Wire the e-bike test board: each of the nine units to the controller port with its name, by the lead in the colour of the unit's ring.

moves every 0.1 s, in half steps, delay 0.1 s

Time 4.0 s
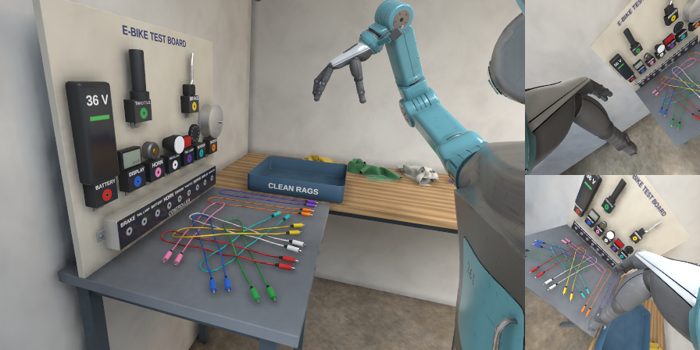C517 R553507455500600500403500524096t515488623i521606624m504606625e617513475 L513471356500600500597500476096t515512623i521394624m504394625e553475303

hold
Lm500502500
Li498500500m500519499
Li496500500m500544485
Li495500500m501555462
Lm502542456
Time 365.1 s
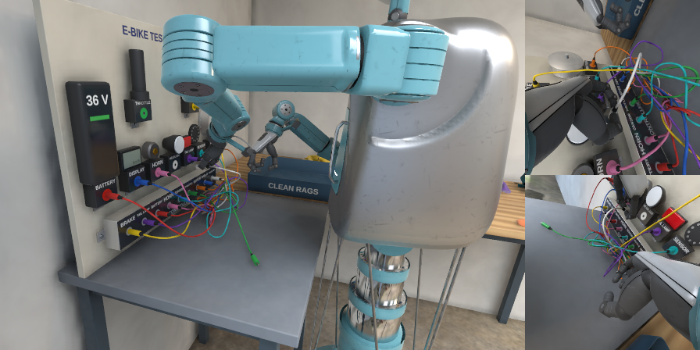C517 R506573493519597485407512464012t517528606i517566608m506544574e579561511 L458560457442581505491500400001t517466606i520443608m507455563e477491364

L459506511498536492500t503490495i501511492e503442521
L459514514497526486500t501488494
L461516515496516485500t500487493i502512492
L472506510500506490500
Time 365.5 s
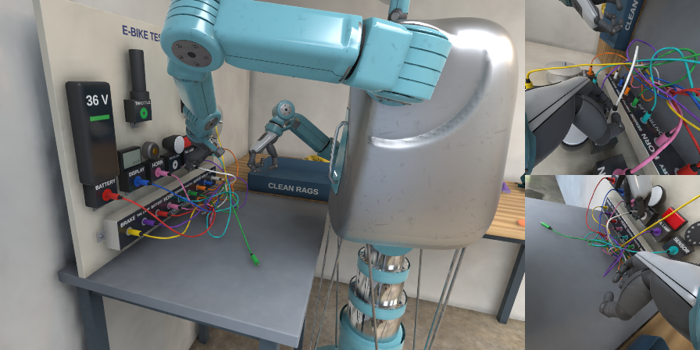C517 R506573493519597485407512464012t517528606i517566608m506544574e579561511 L450563460451586514471499404001t520466606i520444608m507455563e479477375

L485496504i501513492
Li499513491
hold
hold
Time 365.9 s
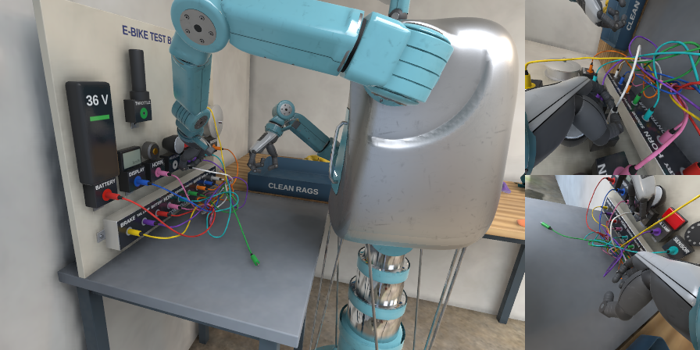C517 R506573493519597485407512464012t517528606i517566608m506544574e579561511 L448563460452587515471501404001t519466606i519444608m507455563e480474379

Lt502489495i502511494
L503502499i502510494
Li501511493
hold
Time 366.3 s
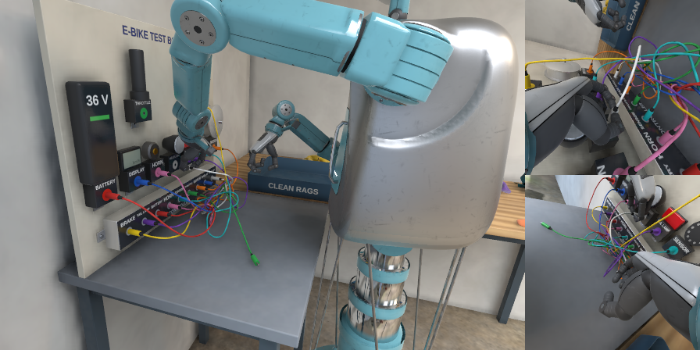C517 R506573493519597485407512464012t517528606i517566608m506544574e579561511 L448563460452587515471501404001t519466607i519444608m507455563e480475378

hold
L493498507502506501500
L490496508499512497500e518470548
L491496506e512482535
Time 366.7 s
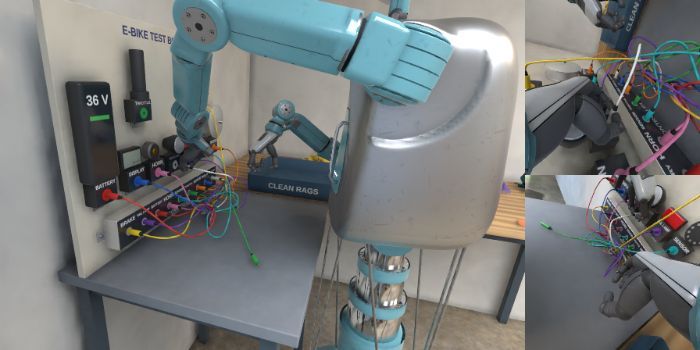C517 R506573493519597485407512464012t517528606i517566608m506544574e579561510 L447562462454587517466501406001t520466607i519444608m507455563e482472383

L492500502497504498500e503498509
L493502500498500499500
L492498502
L494502501
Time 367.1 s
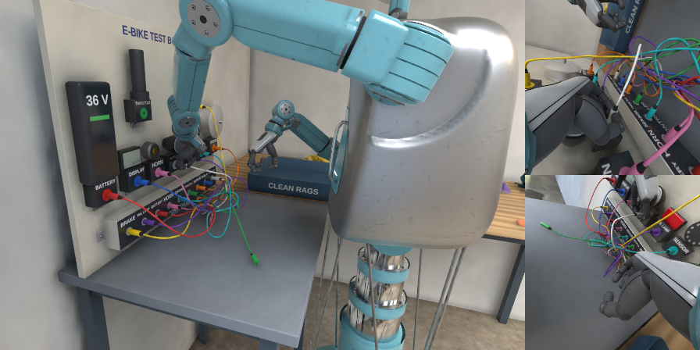C517 R506573493519597485407512464012t517528606i517566608m506544574e579560510 L446562462455588517466500406001t520466607i519444608m507455563e482472385

L492498502
Lt500486493i503513492
L490498500t499484491i503515490
Lt500482489i504517488
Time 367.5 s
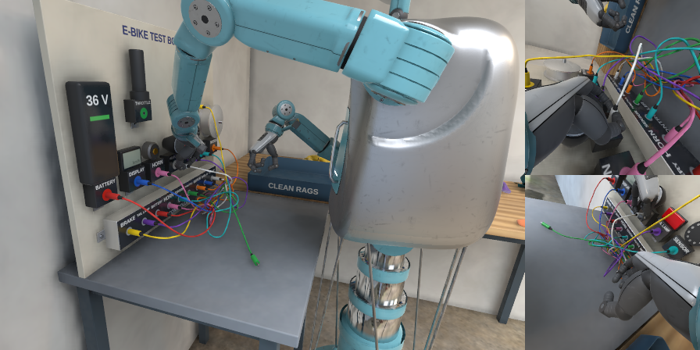C517 R507573493519597485407512464012t517528606i517566608m506544574e579561510 L446562462455588517465500406001t521466606i519444607m507455563e483471386

Lt499480488i504518487
Lt500478486i505520485
Lt500477485
Li505521484
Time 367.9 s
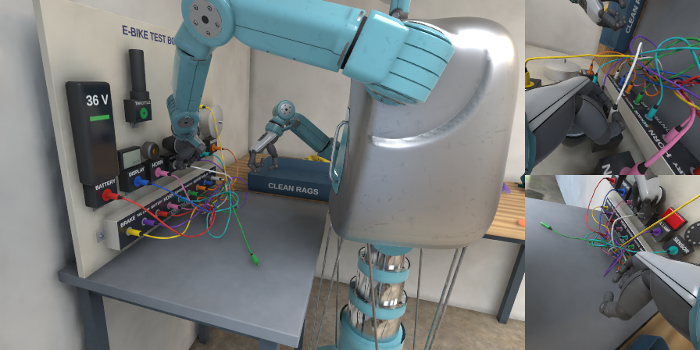C517 R507573493519597485407512464012t517528606i517566608m506544574e579561510 L445562462455588517465500406000t522465606i519444607m507455563e482472386

Lt499478486
hold
hold
hold
L492502497
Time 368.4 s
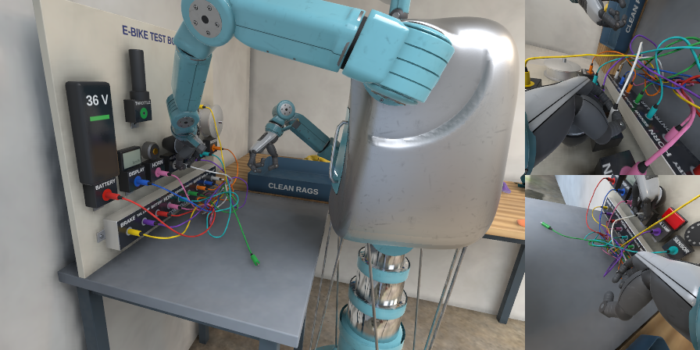C517 R506573493519597485407512464012t517528606i517566608m506544574e579561510 L445562462455588517465500406000t522465606i519444607m507455563e482472386

Le496506492
L488502497
L484500499
Re498500499 L474498499e499508502
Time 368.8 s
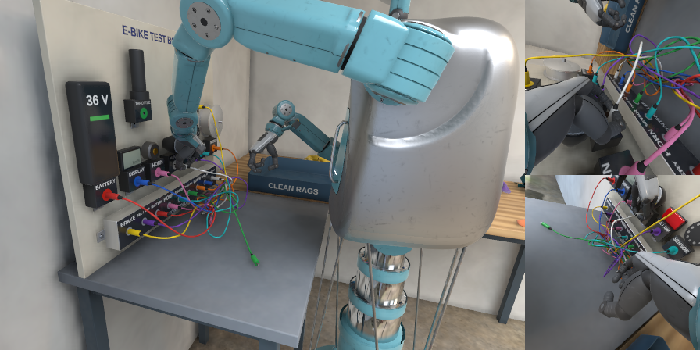C517 R507573493519597485407512464012t517528606i517566608m506544574e579561510 L445563462455588517465500406000t522464606i519444607m507455563e482473385

L468496500e498510503
L470496499t497479486e500506500
L480498501
hold
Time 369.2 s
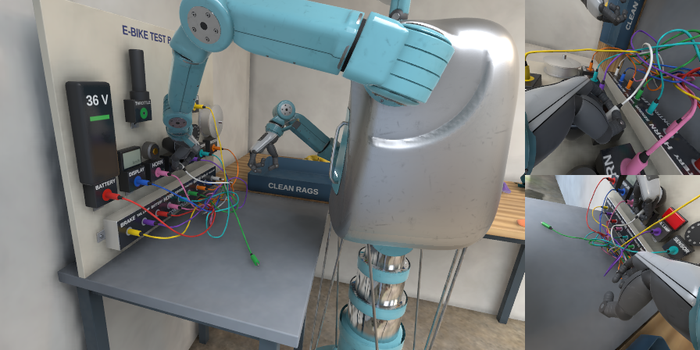C517 R506573493519597485407512464012t517528606i517566608m506544574e579560510 L442562462455588517465500406000t523464605i519444608m507455563e482474385

Lt496480487i505522483
hold
hold
hold
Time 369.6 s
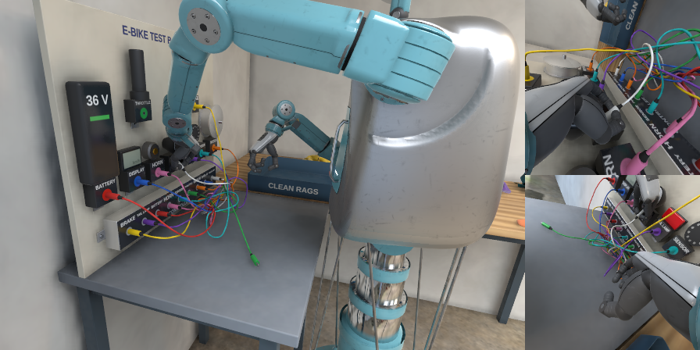C517 R507573493519597485407512464012t517528606i517566608m506544574e580560510 L442563462454587517465500406000t522464605i519444608m507455563e481474385

hold
hold
hold
hold
L496498499
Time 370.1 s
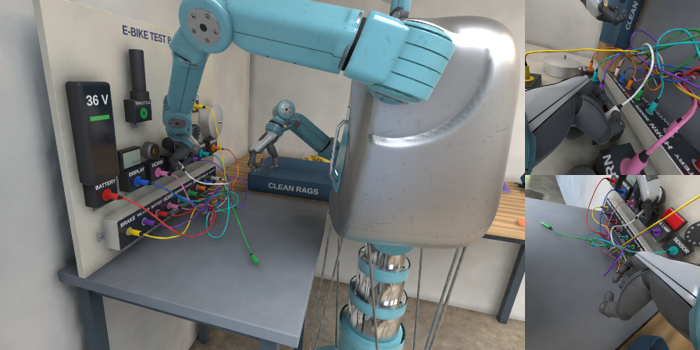C517 R507573493519597485407512464012t517528606i517566608m506544574e580560510 L442562462454587517465500406000t522464605i519444608m507455563e481474385

L503498499
L506500502
L506502502
L507500500
